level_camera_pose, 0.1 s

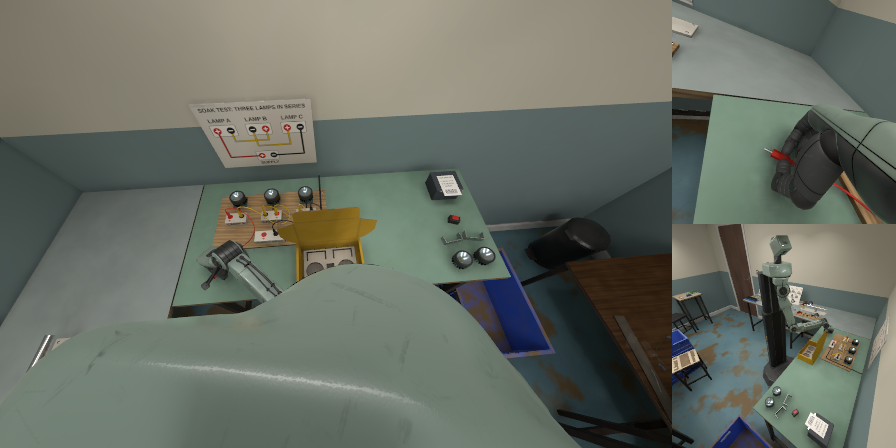R -462 854 275, -9 98 -15, -85 0 52, 1, tips 23 40 127, 25 66 130, 8 53 86, -13 49 77. Base. Camera 850, 0 86 50, 100 0 0
R384713319491598485415500552001t500500500i500500500m500500500r500500500 B500500500

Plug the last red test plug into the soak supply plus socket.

R384713319491598485415500552000t501502500i501497499m500500499
